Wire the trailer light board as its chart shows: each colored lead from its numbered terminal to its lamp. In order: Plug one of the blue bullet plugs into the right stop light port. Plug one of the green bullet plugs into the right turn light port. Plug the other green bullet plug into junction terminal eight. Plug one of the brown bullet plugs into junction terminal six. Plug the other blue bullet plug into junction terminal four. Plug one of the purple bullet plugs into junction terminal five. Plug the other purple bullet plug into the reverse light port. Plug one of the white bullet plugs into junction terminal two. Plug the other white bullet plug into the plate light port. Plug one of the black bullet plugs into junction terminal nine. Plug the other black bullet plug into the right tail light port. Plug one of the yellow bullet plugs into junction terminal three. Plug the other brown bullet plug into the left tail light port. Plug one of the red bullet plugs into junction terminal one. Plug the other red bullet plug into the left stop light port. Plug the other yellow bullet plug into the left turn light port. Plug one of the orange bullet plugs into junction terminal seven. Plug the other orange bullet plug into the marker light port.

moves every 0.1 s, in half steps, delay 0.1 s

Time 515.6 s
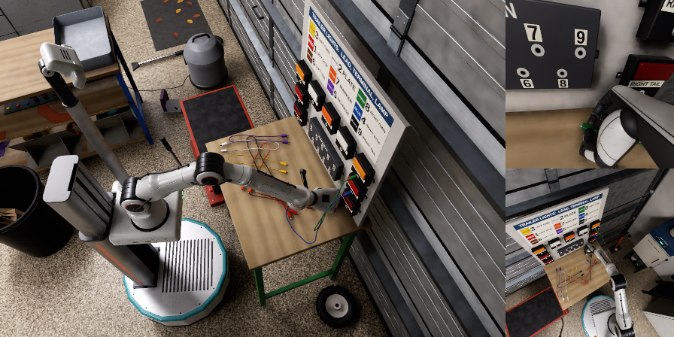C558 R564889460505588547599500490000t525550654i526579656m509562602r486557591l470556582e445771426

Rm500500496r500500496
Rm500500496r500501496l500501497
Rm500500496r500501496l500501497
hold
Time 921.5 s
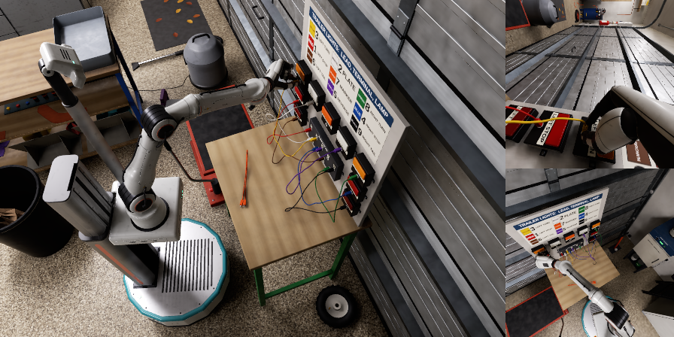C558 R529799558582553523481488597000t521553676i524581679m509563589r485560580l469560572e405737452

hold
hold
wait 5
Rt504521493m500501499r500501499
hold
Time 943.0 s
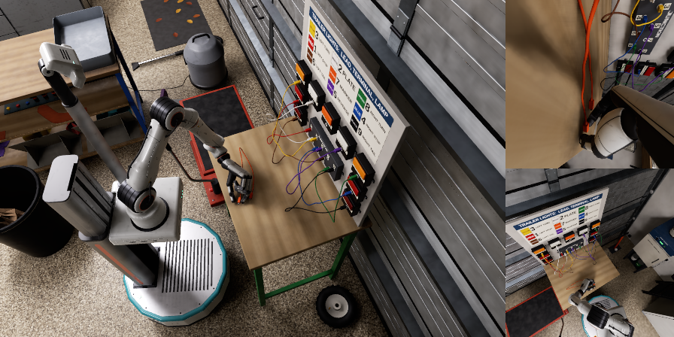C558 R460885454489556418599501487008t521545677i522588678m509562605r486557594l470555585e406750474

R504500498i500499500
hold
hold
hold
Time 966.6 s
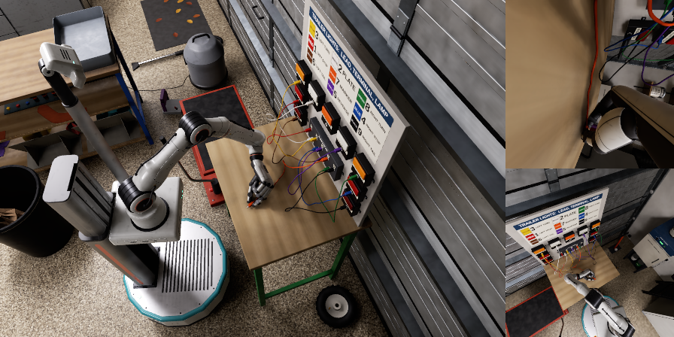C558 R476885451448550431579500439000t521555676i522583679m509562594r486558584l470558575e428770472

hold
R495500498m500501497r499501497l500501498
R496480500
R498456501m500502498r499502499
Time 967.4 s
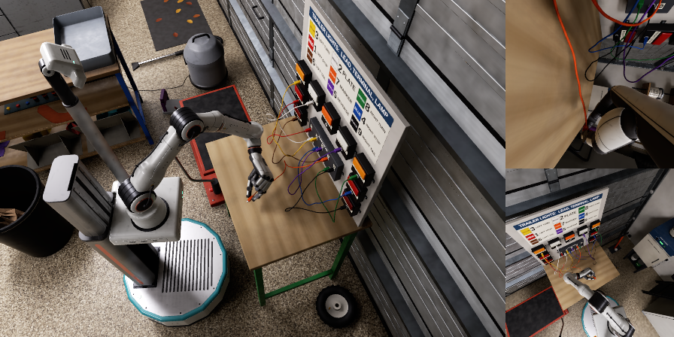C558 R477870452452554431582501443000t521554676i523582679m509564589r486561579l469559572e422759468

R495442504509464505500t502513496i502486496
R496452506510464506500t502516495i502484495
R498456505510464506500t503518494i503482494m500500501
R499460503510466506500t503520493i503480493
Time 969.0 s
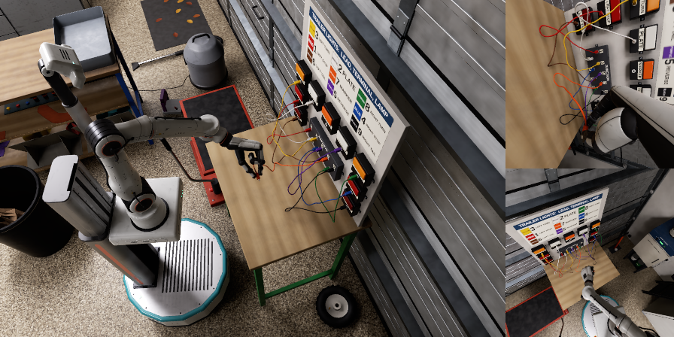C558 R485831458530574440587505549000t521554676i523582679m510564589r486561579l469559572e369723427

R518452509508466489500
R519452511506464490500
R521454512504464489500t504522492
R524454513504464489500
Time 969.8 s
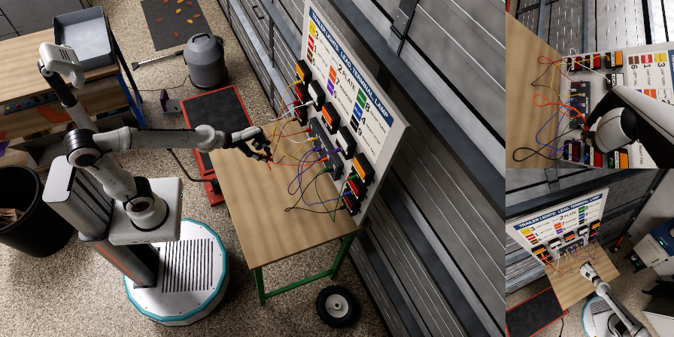C558 R496811467566569470549491587000t522554676i523582679m510564589r486561579l469559572e353724419

R536466518497464490500
R538470519497464490500
R541474520496464491500
R544480521496464491500
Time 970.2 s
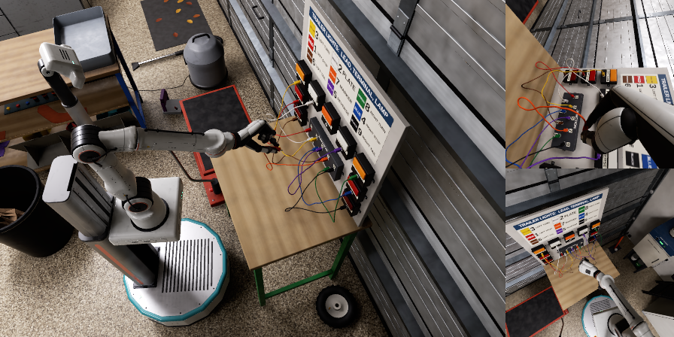C558 R505804473577562487523492597000t522554676i523582679m510564589r486561579l469559572e357724422

R544484521496464491500
R544486521496464491500
R545488520496464491500
R547490519497464490500
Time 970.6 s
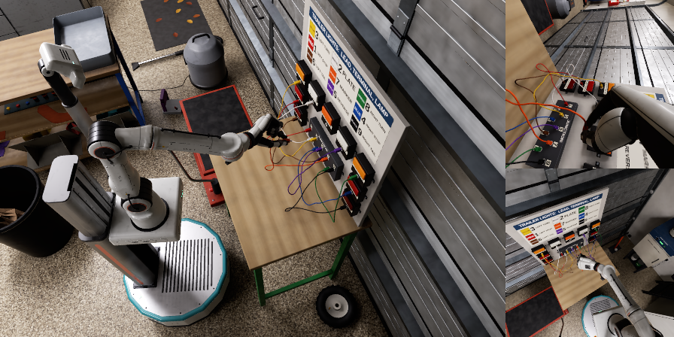C558 R515800479582557507495496600000t522554676i523582679m510564589r486561579l469559572e370723425

R557492521497466488500
R567492523497468488500t505522492i503479492
R574498524498478492500
R574500524501488493500
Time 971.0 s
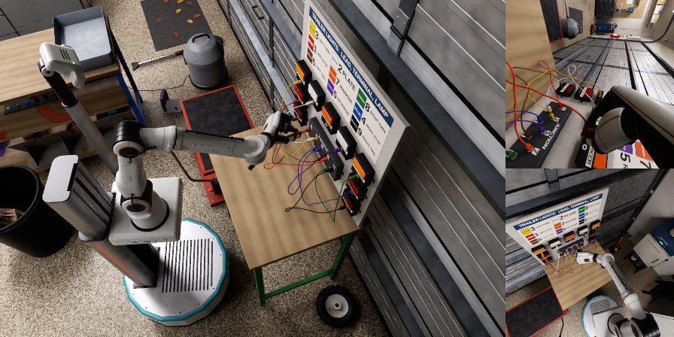C558 R528799485582551525470500595000t522554676i523582679m510564589r486561579l469559572e388726427

R567502523
R557502521
R546502518
R535502512
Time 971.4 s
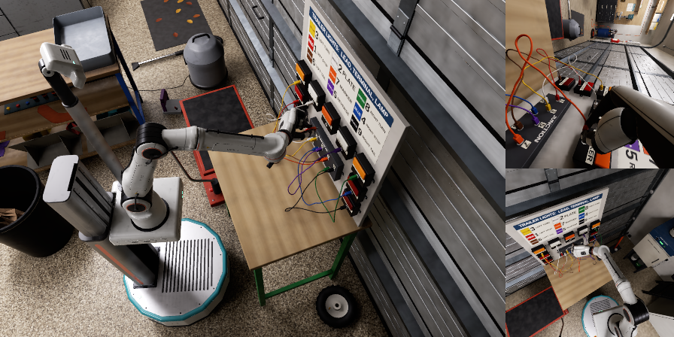C558 R543800490582550528467501594000t522554676i523582679m510564589r486561579l469559572e404732429

R518500505
hold
Rt504519494i503482494
Rt503513496i501488496m500500499
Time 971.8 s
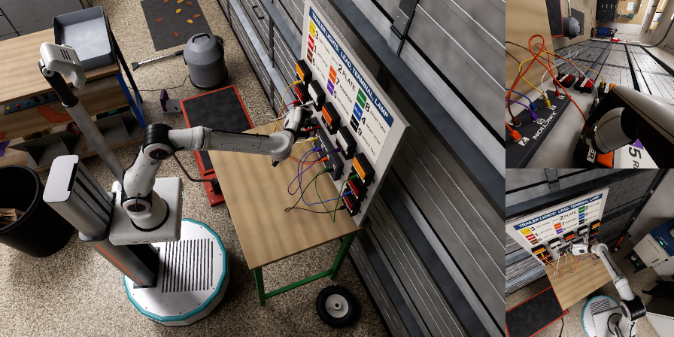C558 R546800492582550528467501594000t522554676i523582679m510564589r486561579l469559572e408734430

Rt503510497i501491497
hold
hold
R504494498502494499500
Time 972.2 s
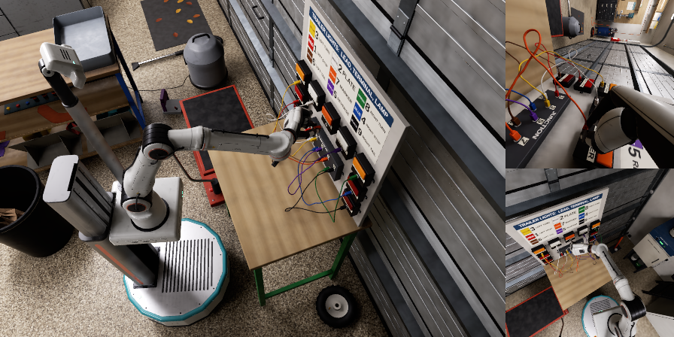C558 R546800492582549528467501594000t523553676i522582679m510564588r486561579l469559572e408734430

R509492500501488497500
R511492499501488497500t501512497i502489497
R509492500504490498500t501514496i502486496m500500501
R507494501502494499500t501512496i502488496
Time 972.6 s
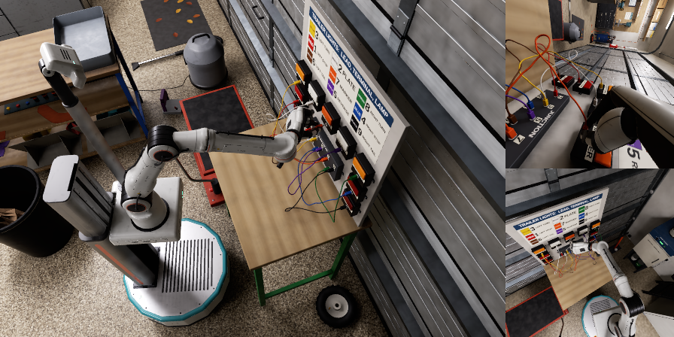C558 R548799492581548535461500592000t523553677i522583679m510564588r486561579l469559572e412736429

R507496501t501510497i501489497
R505498502
R503498501
R503498501
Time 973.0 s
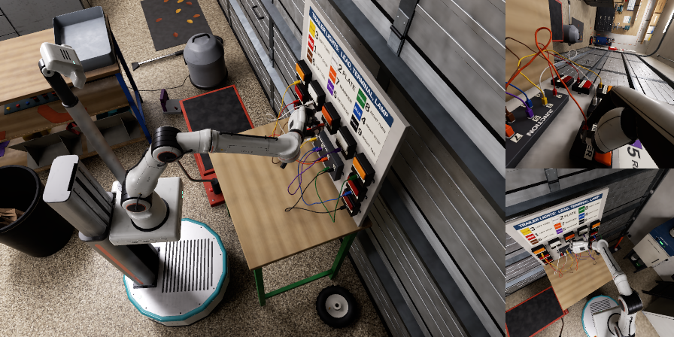C558 R550799493580548536459500591000t523553677i522583679m510564589r486561579l469559572e414738429

R502496499
Rt501513496i502487496
R502498499t501515495i502485495
Rt501517494i503483494
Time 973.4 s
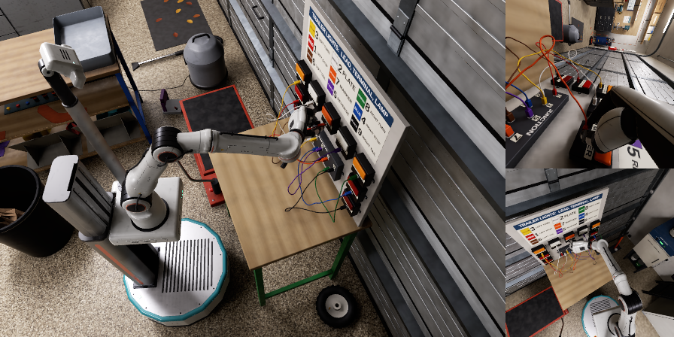C558 R550799493580548536459500591000t523554677i522583679m510564589r486561579l469559572e415738429

Rt501519493i503481493
Rt502521492i504479492
Ri504478492
Rt501521492
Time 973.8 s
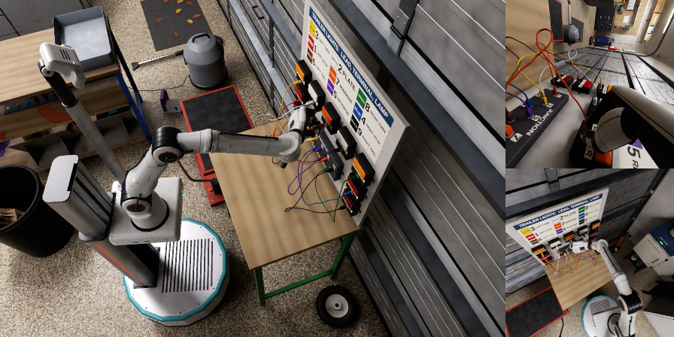C558 R550799493580548536459500591000t523554676i523582679m510564589r486561579l469559572e415738429

hold
hold
hold
hold
R497498499
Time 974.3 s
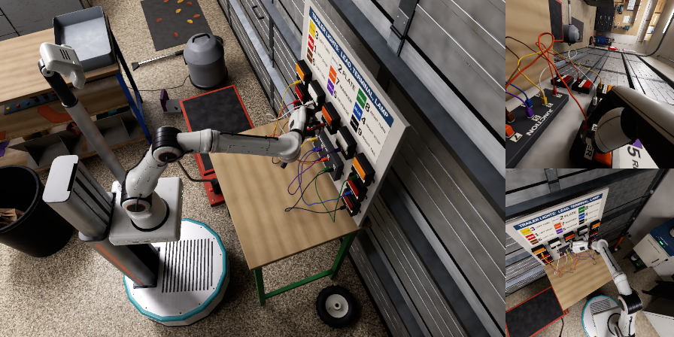C558 R550799493580548536459500591000t523554676i523582679m510564589r486561579l469559572e415738429

R495498498
R495498498
R495500498t501514495i502484494m500500499
Rt501509498i501489497
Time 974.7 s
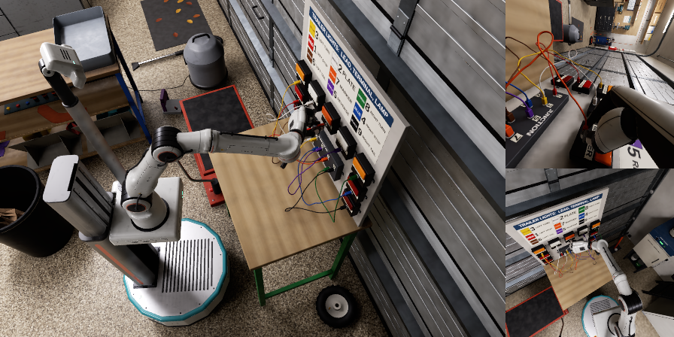C558 R550799493580548536459500591000t522554676i523582679m510564589r486561579l469559572e415738429

R497500499t501510497
R500500500i501490497
R503498501
R504498498
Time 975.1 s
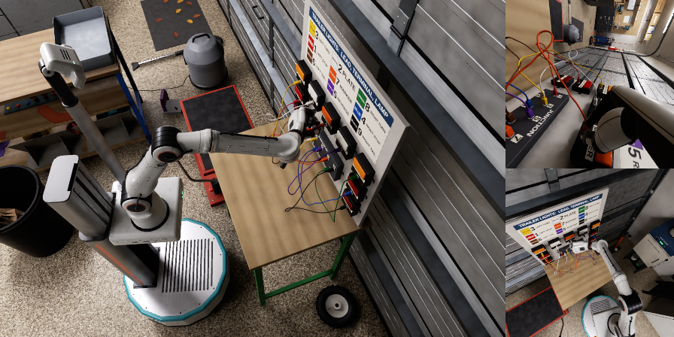C558 R550800493580548536459500591000t522553677i522582679m510564588r486561579l469559572e415738429

R502498499t501512496i502488496
R502498499t501514496i502486496
Rt501516495i503484495
Rt501518494i503482494
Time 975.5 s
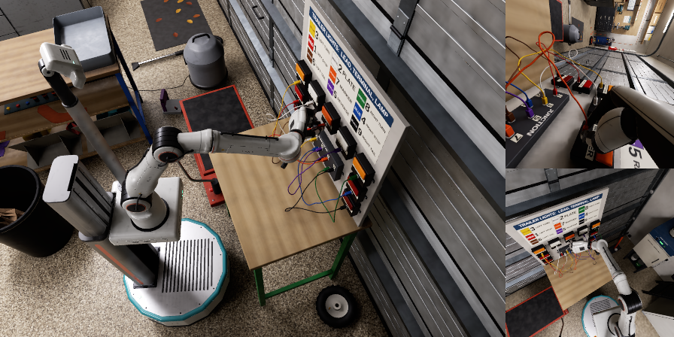C558 R551800493580548536459500591000t522554676i522582679m510564588r486561579l469559572e415739430

Rt501519493i503480493
Rt502521492i504477491
hold
Ri504478492
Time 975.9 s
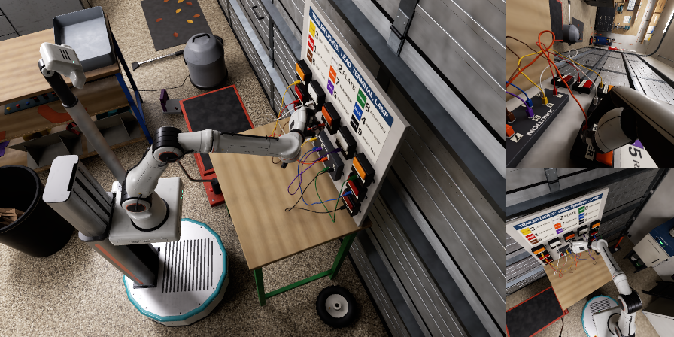C558 R551800493580548536459500591000t522554676i522582679m510564588r486561579l469559572e415739430

hold
Rt502525490i503475490
R502500499t502526490i503474490
Ri504474490
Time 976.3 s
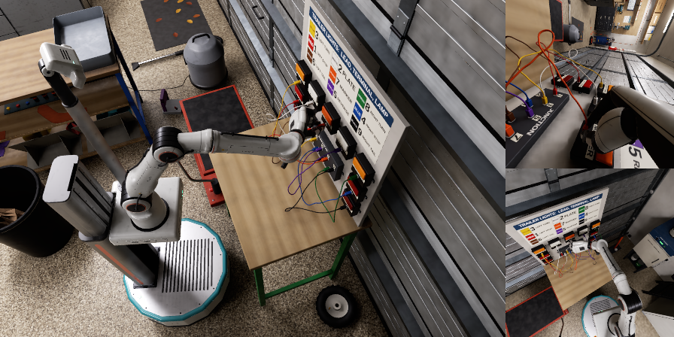C558 R551800493580548536459500591000t522554676i523582679m510564588r486561579l469559572e415739430

R506500499
R509500500
R510500502
R511500504
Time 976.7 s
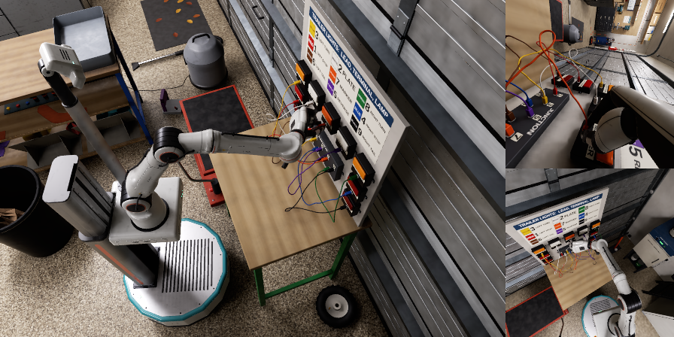C558 R551800493580548536459500591000t522555676i522582679m510564588r486561579l469559572e416739430

R512500503
R514500502
hold
R510500502
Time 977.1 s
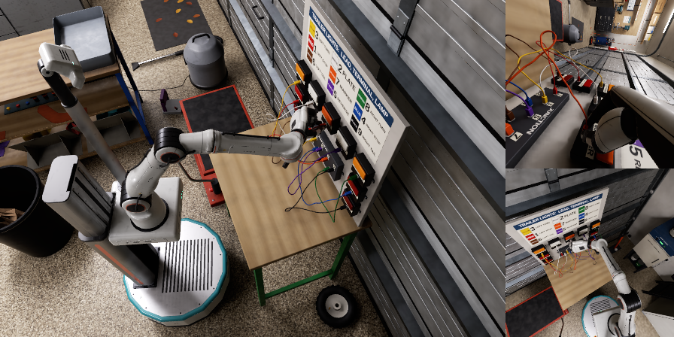C558 R552800494580548536459500591000t522555676i522582679m510564588r486561579l469559572e417740430

hold
hold
hold
R502500499
R496500497
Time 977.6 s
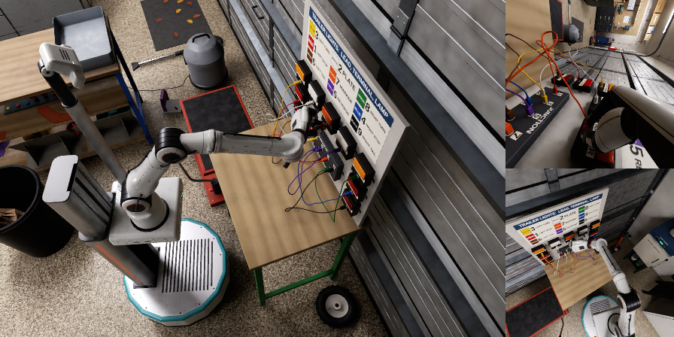C558 R553800494580548536459500591000t522555676i522582679m510564588r486561579l469559572e418740430

R495500498
R494498496
Rt502519494i504480493
Rt502515495i503483494
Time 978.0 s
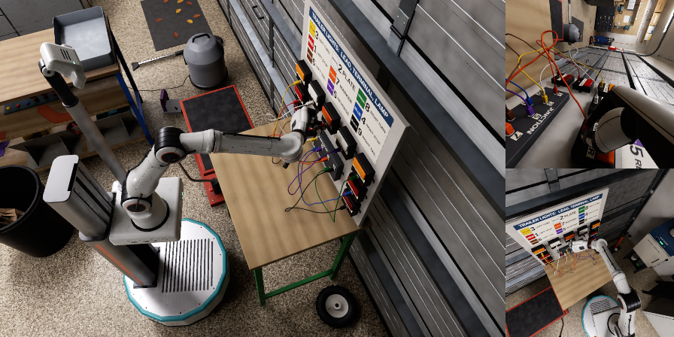C558 R552800494580548536459500591000t522554676i522582679m510564588r486561579l469559572e417739430

Rt502518494i503481493
Rt502521492i503478492
Rt502517494i503483494
Rt501506498i501494498
R497498499t500499500i500501500
Rt500499500i500501500
Rt500498500i500502500
Rt500498500i500502500
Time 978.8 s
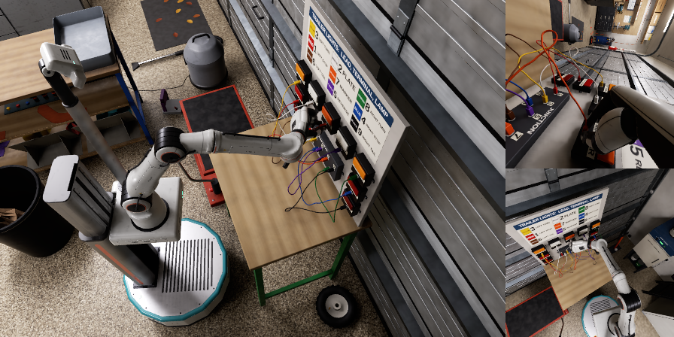C558 R552800494580548536459500591001t521552677i523584679m510564588r486561579l469559572e417739430

R494496496t500494500i499505500m500499502r500499502l500499502
R471488490t500494500i499504499m500496506
R444478480m499498510r500497508l501497507
R420476472i500500499m499499506r500498505l501498505
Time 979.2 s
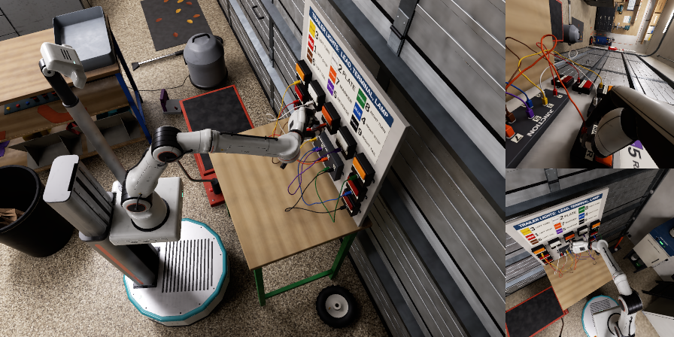C558 R548799492580548536459500591008t521546677i522588678m510562592r486560581l469558574e414738429

R406482466m499503507r500498509l502497505
R398488463i500499500m500500507r500499507l501499506
R395492462m500500508r500499506
R395494462
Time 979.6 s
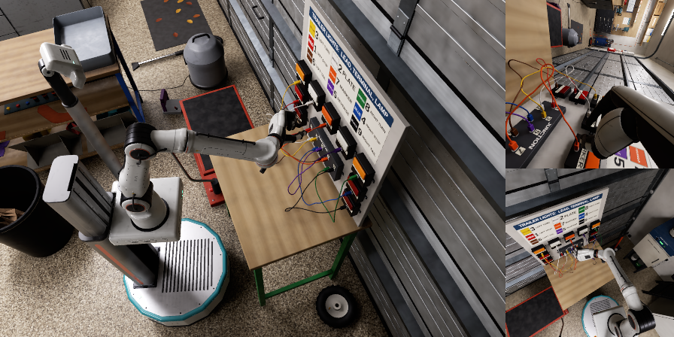C558 R528795485581547536459500591009t521545677i522588678m509562602r486557592l470555582e396729426

R398494463r500500501
R404494466r500500501l500500501
R415496470
R427498473
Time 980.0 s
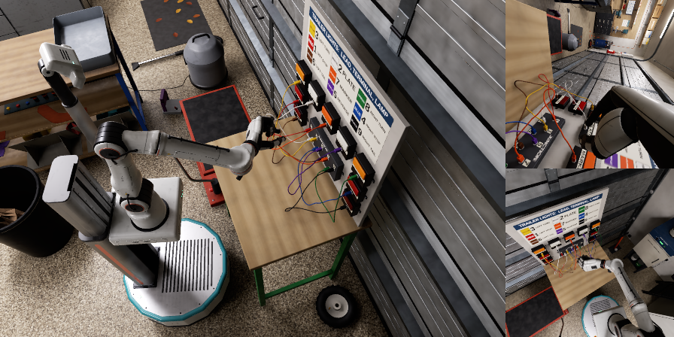C558 R507794478581547536459500591009t521545677i522588678m509562605r486557594l470555584e375724424

R438498477
R448498480
R462498485
R480498490
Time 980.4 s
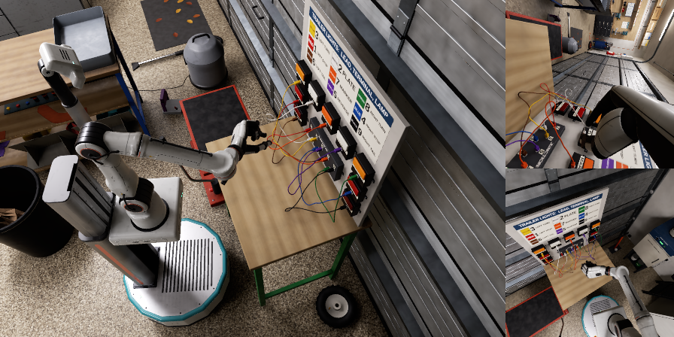C558 R494793473581547536459500591009t521545677i522588678m509562605r486557594l470555585e362723424

R494500496
hold
hold
hold
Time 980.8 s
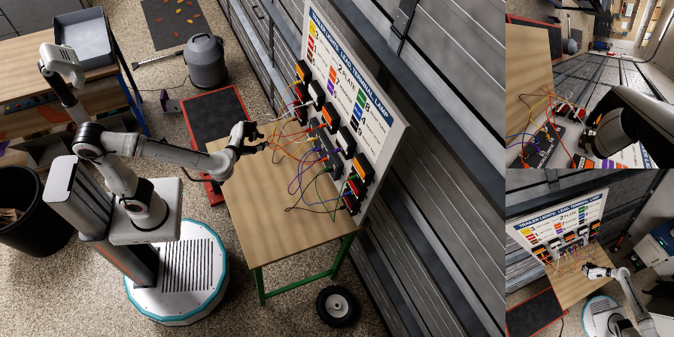C558 R492794473580548536459500591009t521545677i522588678m509562605r486557594l470555585e359724425

hold
hold
hold
hold
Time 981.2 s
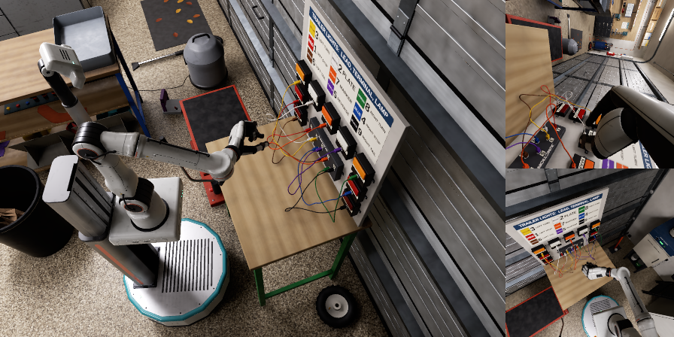C558 R492794473580548536459500591009t521545677i522588678m509562605r486557594l470555585e359724425

hold
hold
hold
hold
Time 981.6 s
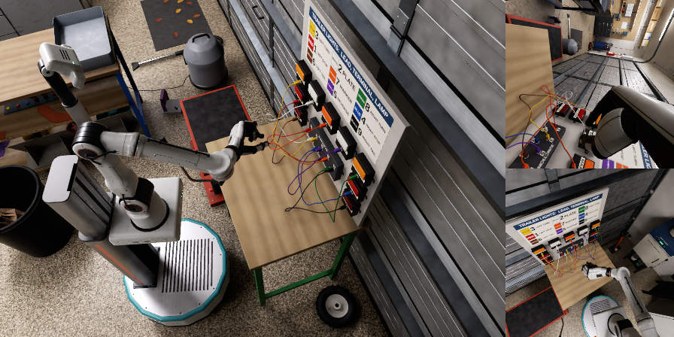C558 R492794473580548536459500591009t521545677i522588678m509562605r486557594l470555585e359724425

done
